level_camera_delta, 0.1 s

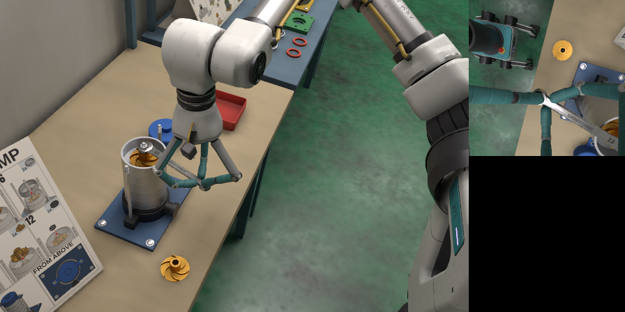R 11 624 513, 10 99 -7, -81 12 57, 10, tips 0 -11 166, 10 5 167, -11 5 167. Base. Camera 1573, 9 71 70, 99 -12 0

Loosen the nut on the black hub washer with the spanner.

R501500501500498500490t500499501i495499497m506499497 B500500500
